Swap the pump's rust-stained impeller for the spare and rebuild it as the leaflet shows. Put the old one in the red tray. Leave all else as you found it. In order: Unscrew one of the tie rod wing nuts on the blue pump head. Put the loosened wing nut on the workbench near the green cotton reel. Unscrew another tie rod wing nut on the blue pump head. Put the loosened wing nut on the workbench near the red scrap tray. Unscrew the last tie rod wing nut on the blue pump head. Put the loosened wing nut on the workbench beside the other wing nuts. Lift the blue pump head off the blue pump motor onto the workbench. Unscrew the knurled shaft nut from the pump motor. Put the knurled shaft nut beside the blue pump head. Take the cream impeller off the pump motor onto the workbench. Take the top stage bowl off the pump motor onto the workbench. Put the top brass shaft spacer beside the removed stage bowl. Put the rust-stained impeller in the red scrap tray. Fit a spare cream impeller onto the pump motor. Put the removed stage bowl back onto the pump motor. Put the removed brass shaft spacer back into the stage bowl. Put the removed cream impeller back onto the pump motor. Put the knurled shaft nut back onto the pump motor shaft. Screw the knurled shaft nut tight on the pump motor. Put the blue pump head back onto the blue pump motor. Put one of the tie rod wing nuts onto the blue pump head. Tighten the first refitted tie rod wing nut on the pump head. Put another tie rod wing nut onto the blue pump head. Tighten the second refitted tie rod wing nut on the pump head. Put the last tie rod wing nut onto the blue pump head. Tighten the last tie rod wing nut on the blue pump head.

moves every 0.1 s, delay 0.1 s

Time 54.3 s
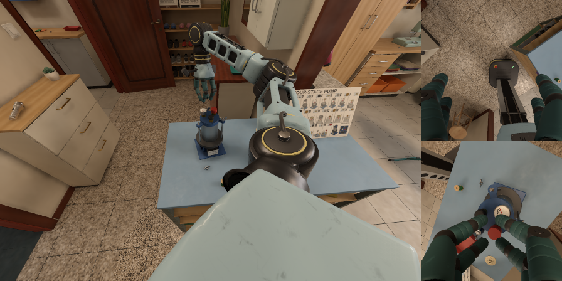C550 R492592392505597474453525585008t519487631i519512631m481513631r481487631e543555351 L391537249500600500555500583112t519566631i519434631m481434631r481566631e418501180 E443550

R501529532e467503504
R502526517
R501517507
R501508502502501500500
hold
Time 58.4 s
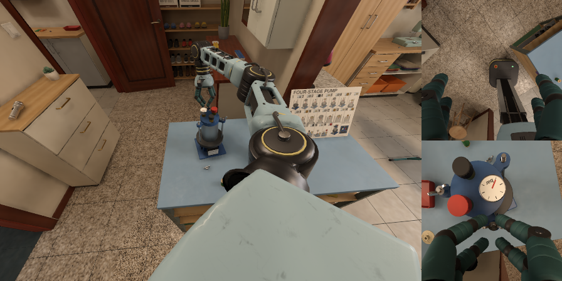C550 R492609403507597475408516536008t519487631i519512631m481513631r481488631e531558353 L391536249500600500555500583112t519566631i519434631m481434631r481566631e418501180 E443550

R501499499506580479500
R501501498506577480500
R500509498505561484500
R500517498503539490500
R500516498500502500500
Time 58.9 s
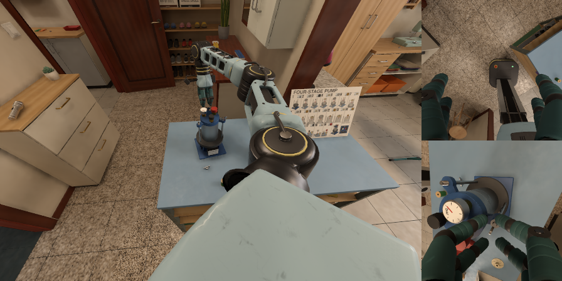C550 R492610403507597475485526595008t519487631i519512631m481513631r481488631e531559353 L391536249500600500555500583112t519566631i519434631m481434631r481566631e418501180 E443550

R501511498498468509500
R501504498496443515500
R501501498496431518500
R501500499495427519500e497499500
R500500499495426519500
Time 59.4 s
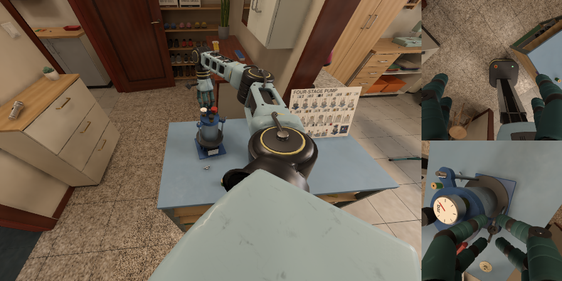C550 R492613403506597475439524575010t519487631i519514631m481513631r481486631e531560353 L391536249500600500555500583112t519566631i519434631m481434631r481566631e418501180 E443550

R500499499495426519500r500502500
R500499498495426519500i500498500
R500499498495426519500r500503499
R500499498495426519500r500504499
R500499498495425519500i500497499
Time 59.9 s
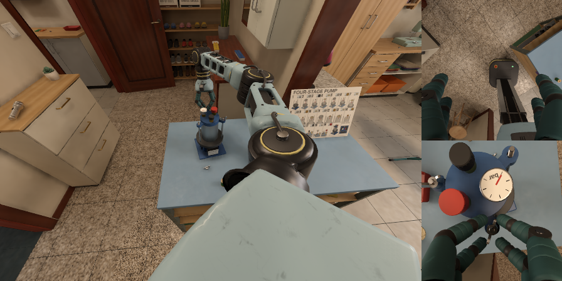C550 R492614403506597475400506497010t519487631i519514632m481513631r481486632e531560353 L391537249500600500555500583112t519566631i519434631m481434631r481566631e418501180 E443550

R501498498495425519500i500496499r500504499e499497500
R501498498495425520500
R501498498495426520500
R501499498495426519500i500496498r500503499
R501499498495429518500
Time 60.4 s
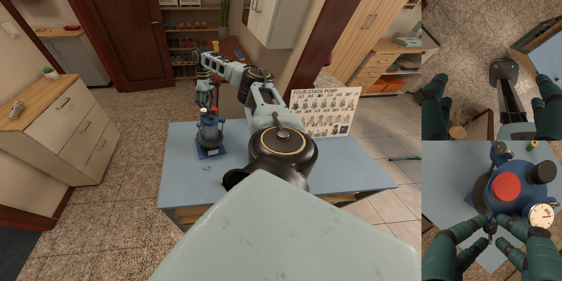C550 R492614403506597475460479411010t519487631i519514632m481513631r481487631e531560353 L391537249500600500555500583112t519566631i519434631m481434631r481566631e418501180 E443550

R500499498497448513500i500496498
R500499499498469508500
R500499499r500502499
hold
hold
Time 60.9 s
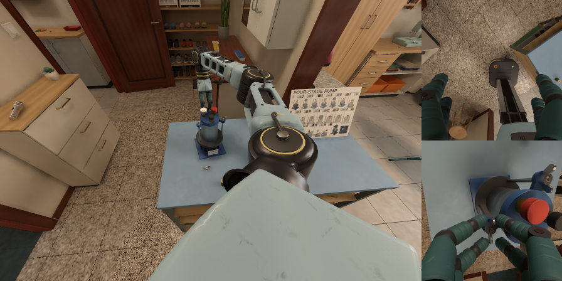C550 R492614404506597475516474405008t519487631i519512631m481513631r481489631e531560353 L391537249500600500555500583112t519566631i519434631m481434631r481566631e418501180 E443550

hold
R501489498501506499500
R501480498501514496500r500500499
R501480498503534491500i500498500r500499500
R500487498504554486500i500501501
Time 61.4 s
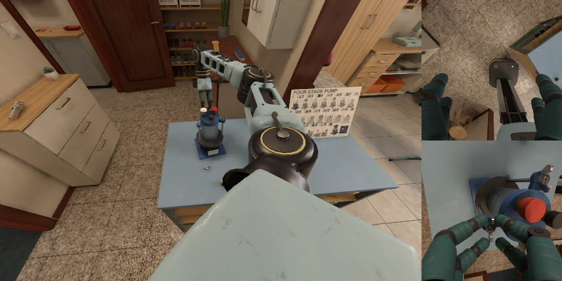C550 R492611404506597475512475404007t519487631i519511630m481513631r481489630e531559353 L391537249500600500555500583112t519566631i519434631m481434631r481566631e418501180 E443550

R500494498505569482500i500502501r500498501e498496500
R500497498505576481500
R500499498505578480500
R501499498505579480500i500501500
R501499498505579479500
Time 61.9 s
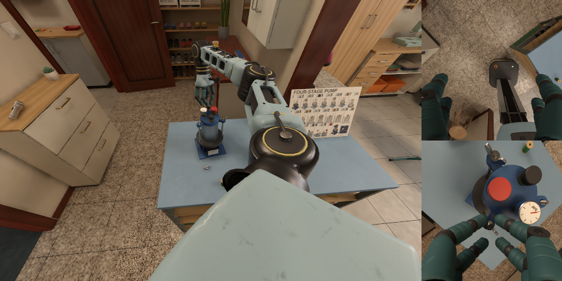C550 R492608403506597475424488436008t519487631i519512631m481513631r481488631e531558353 L391536249500600500555500583112t519566631i519434631m481434631r481566631e418501180 E443550

R501499498505579479500
R500499498506580479500
R500499498506580480500e499498501
R500499498506580480500
R501499498506580480500
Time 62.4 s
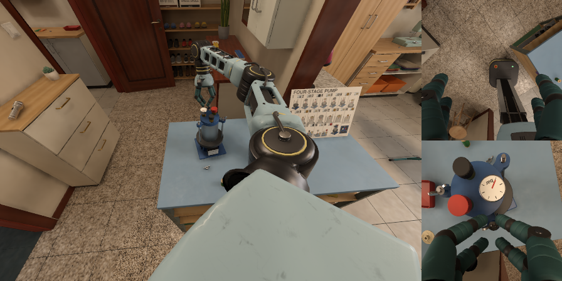C550 R492608403507597475408516537008t519487631i519512631m481513631r481487631e531558353 L391536249500600500555500583112t519566631i519434631m481434631r481566631e418501180 E443550

R501499498506579480500
R501501498505576480500
R500509498504561484500
R500517498503539490500
R500517498500502500500
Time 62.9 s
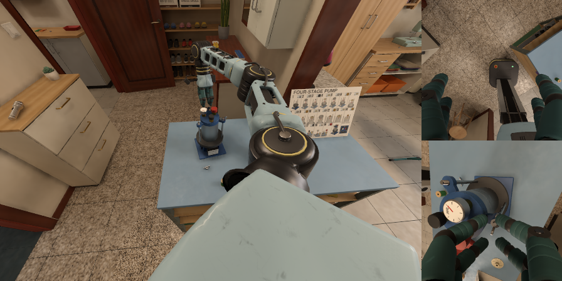C550 R492610403507597475485526595008t519487631i519512631m481513631r481487631e531559353 L391536249500600500555500583112t519566631i519434631m481434631r481566631e418501180 E443550

R501510498498468509500
R501504498496443515500
R501500498496432518500e499498501
R500499498495428519500
R500499499495427519500r500502500
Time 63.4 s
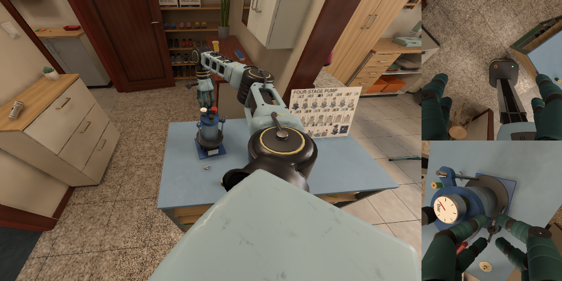C550 R492613403506597475447525581010t519487631i519514631m481513631r481486631e531560353 L391536249500600500555500583112t519566631i519434631m481434631r481566631e418501180 E443550

R500499498495426519500
R500499498495425519500
R500499498495425519500i500497500r500503499
R501499498495425519500r500504499
R500499498495426519500i500497499
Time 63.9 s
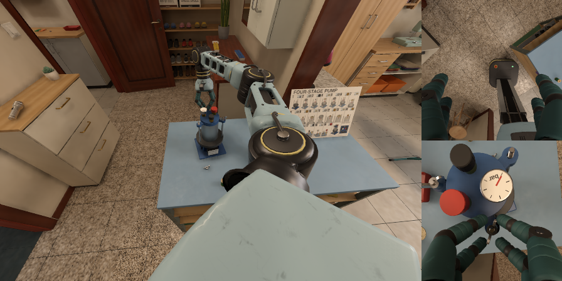C550 R492613403507597475401503486010t519487631i519514632m481513631r481486632e531560353 L391536249500600500555500583112t519566631i519434631m481434631r481566631e418501180 E443550

R501499498495426520500r500504499e498499501
R500499498495426520500i500497498r500504498
R500499498495426520500i500497499
R500499498495425519500i500497499
R500497498496430518500i500497499
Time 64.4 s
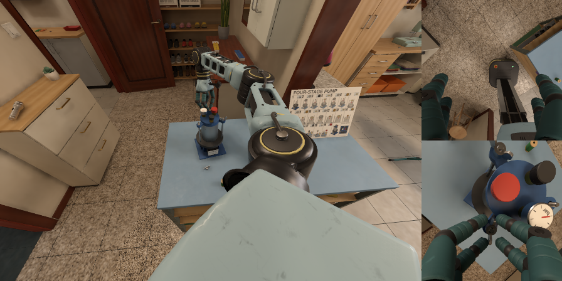C550 R492614403506597475460479411009t519487631i519513631m481513631r481487631e531560353 L391537249500600500555500583112t519566631i519434631m481434631r481566631e418501180 E443550

R501488499i500497499
R501480499499483504500
R501481499502520495500e498491502
R501487498503549487500i500501500r500501500
R501494498505567482500r500499501
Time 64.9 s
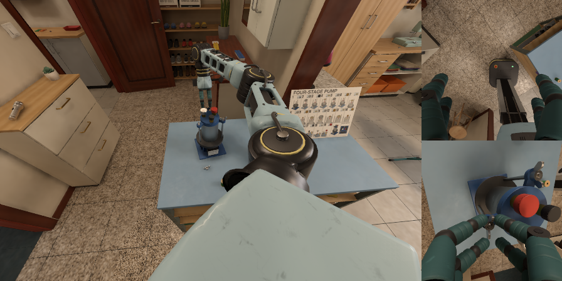C550 R492610403506597475503475403007t519487631i519511630m481513631r481489630e531559353 L391537249500600500555500583112t519566631i519434631m481434631r481566631e418501180 E443550

R500497498505576480500r500498501
R500499498505578480500
R500499498505579480500
R500499498506579480500
R501499498506580479500
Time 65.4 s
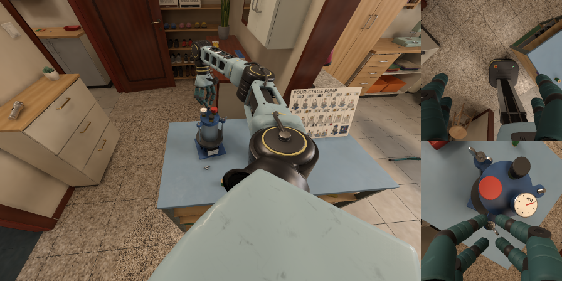C550 R492608404506597475412493453008t519487631i519512631m481513631r481488631e531558353 L391537249500600500555500583112t519566631i519434631m481434631r481566631e418501180 E443550

R501499498506580479500e499498500
R501499498505580479500
R500499498505580480500
R500499498505580480500
R500499498506579480500
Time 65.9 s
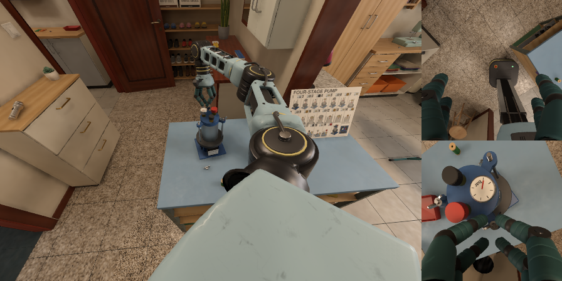C550 R492608404507597475413518546008t519487631i519512631m481513631r481488631e531558353 L391537249500600500555500583112t519566631i519434631m481434631r481566631e418501180 E443550

R501501498506576480500
R501509498505561484500
R501517498503539490500
R501516498500502500500
R500511498498468509500e498501501
